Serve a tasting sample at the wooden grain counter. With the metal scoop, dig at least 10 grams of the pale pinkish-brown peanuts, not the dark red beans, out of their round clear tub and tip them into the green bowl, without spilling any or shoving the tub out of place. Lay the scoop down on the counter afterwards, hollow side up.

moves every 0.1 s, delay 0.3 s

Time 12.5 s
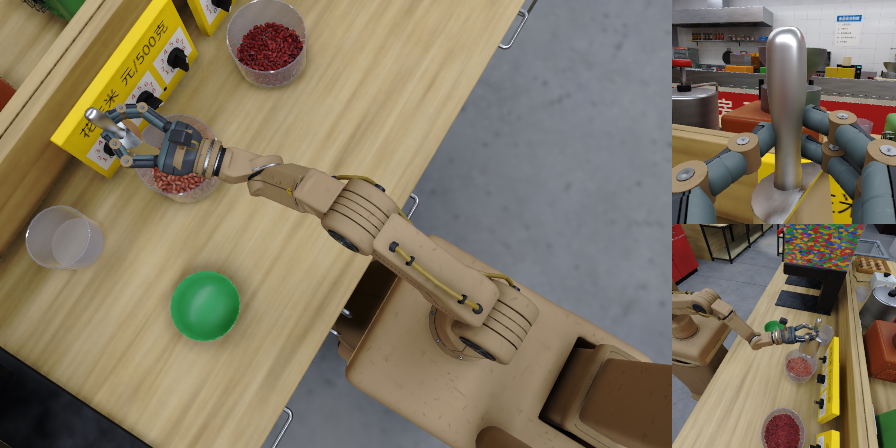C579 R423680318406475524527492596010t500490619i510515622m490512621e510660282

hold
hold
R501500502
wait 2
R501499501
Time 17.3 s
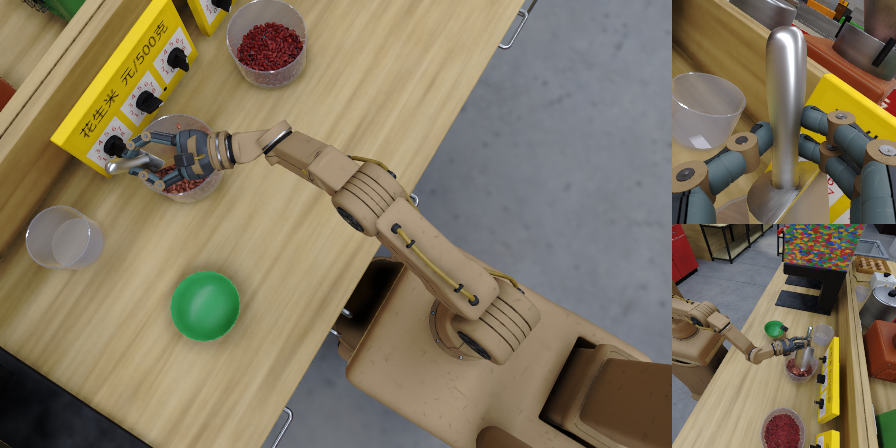C579 R424701311401509488485452587010t500489620i510515622m490511621e513666288

R493504486516498490500
R493505487516498490500
R495506487516498490500
R496505488516499491500
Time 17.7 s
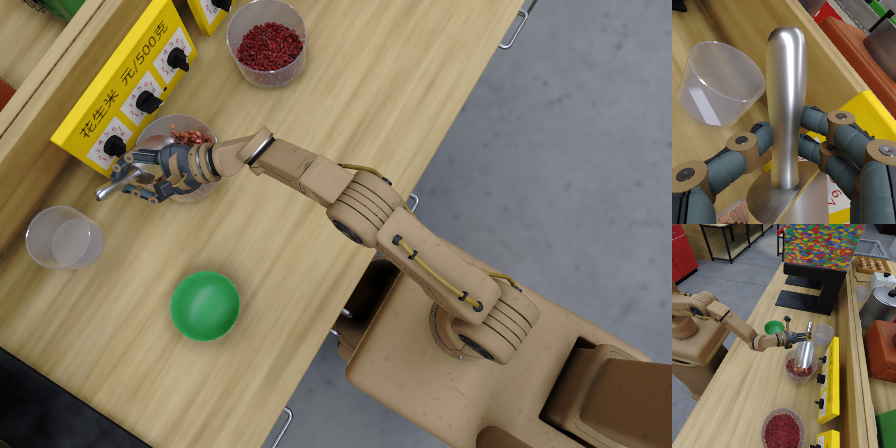C579 R420703303405530488471436571010t500488620i510515622m490511621e511658282

R498505486514498492500i500478489m500483491
R502505482512497493500
R507503475508496495500
R511501467504495497500
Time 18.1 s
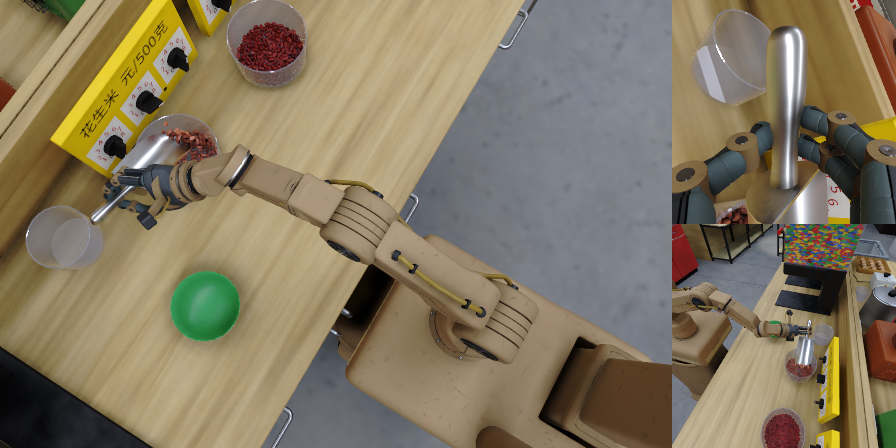C579 R417706297411546495459426553010t500488620i510515622m490511621e509655276

R514499463501493499500
R515498460500492500500
R515498460500492500500
R516499460500493500500
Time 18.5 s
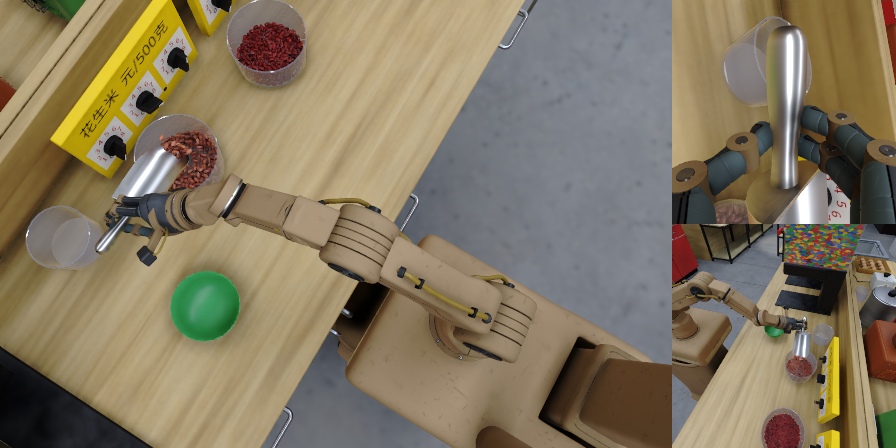C579 R420707287414552496452424543010t500488620i510515622m490511621e510649271

R516498459499493500500
R516499460499492500500
R517501461499491500500
R517502461500491500500
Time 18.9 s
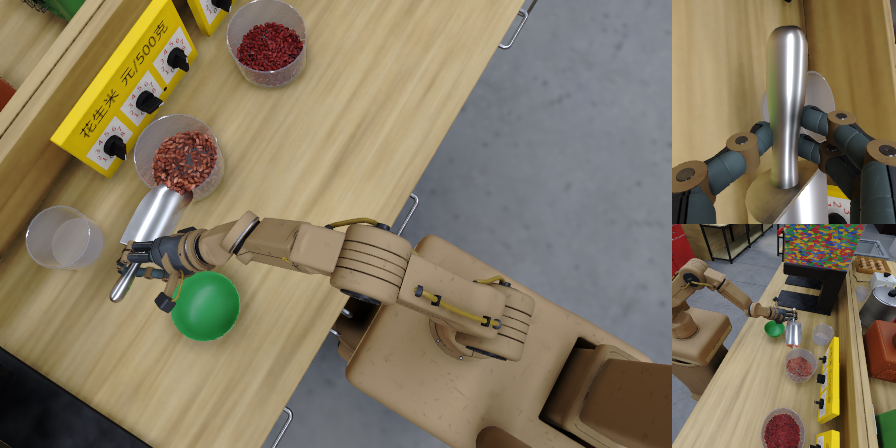C579 R427706267415552486447423537010t500488620i510515622m490511621e513641263

R517503461500491500500
R518505461499491500500
R517506462499491499500
R516506463499492500500
